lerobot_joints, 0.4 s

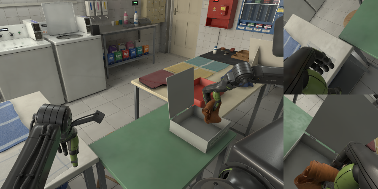R joints 93 68 -85 128 -113 73 -126, 439 -233 990, -1 0 -100, 99 16 -1, 11, tips 13 19 124, 18 45 124, 4 46 125, -13 47 122, -28 75 109. L joints 78 81 -65 111 83 -75 19, 440 378 1000, -13 3 -99, -97 18 13, 44, tips 15 -17 125, 21 -76 126, 4 -76 125, -13 -77 122, -28 -78 109. Torso joints 388. Base. Camera -39 409 1468, 75 -44 -49, -51 -86 0
{"right_j1.pos": 93.2, "right_j2.pos": 68.2, "right_j3.pos": -84.7, "right_j4.pos": 127.7, "right_j5.pos": -112.8, "right_j6.pos": 73.0, "right_j7.pos": -126.3, "right_grip.pos": 11, "right_thumb_x.pos": 13.3, "right_thumb_y.pos": 19.5, "right_thumb_z.pos": 124.1, "right_index_x.pos": 17.7, "right_index_y.pos": 45.1, "right_index_z.pos": 123.6, "right_middle_x.pos": 4.2, "right_middle_y.pos": 45.6, "right_middle_z.pos": 124.5, "right_ring_x.pos": -12.6, "right_ring_y.pos": 47.2, "right_ring_z.pos": 121.6, "right_little_x.pos": -27.9, "right_little_y.pos": 74.9, "right_little_z.pos": 109.2, "left_j1.pos": 78.2, "left_j2.pos": 81.0, "left_j3.pos": -65.0, "left_j4.pos": 110.9, "left_j5.pos": 83.0, "left_j6.pos": -75.5, "left_j7.pos": 19.1, "left_grip.pos": 46, "left_thumb_x.pos": 15.3, "left_thumb_y.pos": -17.2, "left_thumb_z.pos": 124.6, "left_index_x.pos": 20.8, "left_index_y.pos": -75.9, "left_index_z.pos": 125.6, "left_middle_x.pos": 4.0, "left_middle_y.pos": -76.5, "left_middle_z.pos": 125.3, "left_ring_x.pos": -12.6, "left_ring_y.pos": -76.6, "left_ring_z.pos": 121.6, "left_little_x.pos": -27.9, "left_little_y.pos": -78.5, "left_little_z.pos": 109.2, "t1.pos": 388.3, "forward.pos": 0.0, "left.pos": 0.0, "turn_left.pos": 0.0}

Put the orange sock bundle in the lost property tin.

{"right_j1.pos": 86.7, "right_j2.pos": 68.6, "right_j3.pos": -87.6, "right_j4.pos": 128.7, "right_j5.pos": -121.5, "right_j6.pos": 68.1, "right_j7.pos": -122.5, "right_grip.pos": 0, "right_thumb_x.pos": 16.3, "right_thumb_y.pos": 42.5, "right_thumb_z.pos": 119.1, "right_index_x.pos": 19.2, "right_index_y.pos": 35.6, "right_index_z.pos": 119.6, "right_middle_x.pos": 4.7, "right_middle_y.pos": 41.1, "right_middle_z.pos": 122.0, "right_ring_x.pos": -12.6, "right_ring_y.pos": 47.5, "right_ring_z.pos": 121.2, "right_little_x.pos": -27.9, "right_little_y.pos": 73.9, "right_little_z.pos": 109.1, "left_j1.pos": 78.2, "left_j2.pos": 81.0, "left_j3.pos": -65.0, "left_j4.pos": 110.9, "left_j5.pos": 83.0, "left_j6.pos": -75.5, "left_j7.pos": 19.1, "left_grip.pos": 46, "left_thumb_x.pos": 15.2, "left_thumb_y.pos": -17.3, "left_thumb_z.pos": 124.6, "left_index_x.pos": 20.7, "left_index_y.pos": -75.9, "left_index_z.pos": 125.7, "left_middle_x.pos": 4.1, "left_middle_y.pos": -76.7, "left_middle_z.pos": 125.2, "left_ring_x.pos": -12.6, "left_ring_y.pos": -76.7, "left_ring_z.pos": 121.6, "left_little_x.pos": -27.8, "left_little_y.pos": -78.5, "left_little_z.pos": 109.2, "t1.pos": 388.2, "forward.pos": 0.1, "left.pos": 0.0, "turn_left.pos": 0.0}
